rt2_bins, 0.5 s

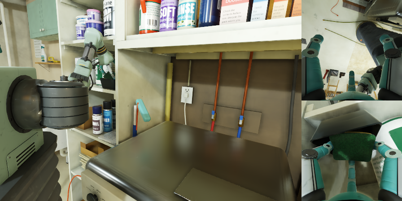R 672 -292 1373, 46 -38 -80, 88 15 44, 67, tips 0 -53 147, 48 29 146, -13 8 147. L 406 218 1469, 0 0 -100, 0 -100 0, 142, tips 0 82 147, 71 -41 147, -71 -41 147. Camera -343 -347 1421, 96 -17 -20, -17 -99 3

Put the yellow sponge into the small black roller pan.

0 128 128 128 128 128 128 102 128 115 128 139 134 127 125 129 128 128 128 128 128 128 128 0 128 128 128 128 128 128 128 128 128
